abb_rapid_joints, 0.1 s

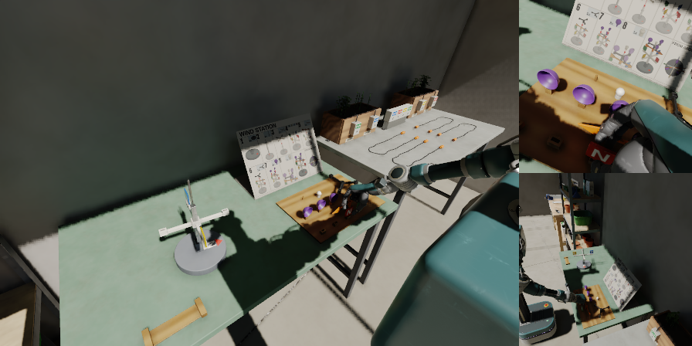R joints 35 84 -74 87 135 -16 -32, 451 -429 46, 1 34 -94, 100 -1 0, 20, tips 14 29 124, 24 64 126, 6 64 125, -10 40 66, -21 39 59. Torso joints 731. Base. Camera 88 270 683, 67 -49 -56, -58 -81 2
MoveAbsJ [35.1,83.8,-74.4,87.1,135.0,-16.5,-32.1], vmax, fine, tool0;
g_MoveTo 20.0;
Set_thumb [14.4,29.2,124.1];
Set_index [24.0,64.1,125.5];
Set_middle [6.2,64.3,125.3];
Set_ring [-10.1,40.1,65.9];
Set_little [-21.2,39.4,59.2];
Set_torso [731.0];
Set_base [0.0,0.0,0.0];

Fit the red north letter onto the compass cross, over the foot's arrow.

MoveAbsJ [35.1,83.8,-74.4,87.2,134.9,-16.4,-32.0], vmax, fine, tool0;
g_MoveTo 14.9;
Set_thumb [15.4,32.2,124.1];
Set_index [24.0,59.6,125.5];
Set_middle [6.1,60.3,125.3];
Set_ring [-10.2,40.7,65.3];
Set_little [-20.9,39.4,59.2];
